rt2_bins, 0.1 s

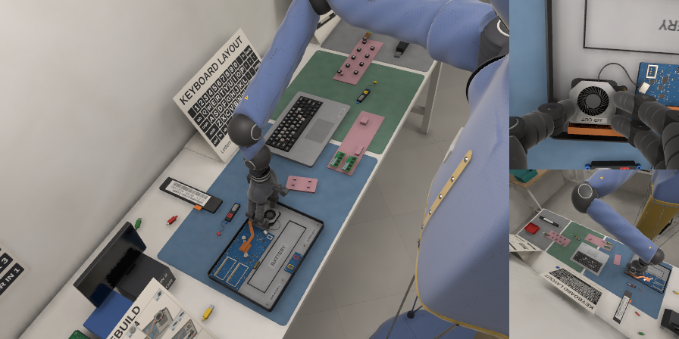R 626 -136 41, 2 1 -100, 21 98 1, 41, tips 0 -32 176, 15 31 178, -15 31 178. Base. Camera 207 581 1239, 33 -55 -77, -92 -35 -14

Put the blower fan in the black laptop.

0 128 128 128 128 128 128 176 128 128 128 128 128 128 128 128 128 128 128 128
